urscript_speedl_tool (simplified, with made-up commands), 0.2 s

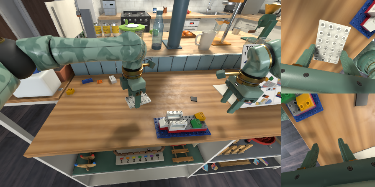R 360 344 309, -1 100 0, 10 0 100, 48. L -27 328 327, 0 100 1, 42 1 -91, 63. Base. Head 10 42. Camera 435, 0 67 74, 100 0 0

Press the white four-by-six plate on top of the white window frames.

right: speedl(in_tool([0.000, 0.000, 0.000, 0.00, 0.00, 0.00]), a=5)
right: rq_move(143)
left: speedl(in_tool([0.189, 0.183, -0.032, 0.00, -0.03, 0.65]), a=5)
left: rq_move(132)
set_base([0.000, 0.000, 0.00])
set_head([0.00, 0.00])
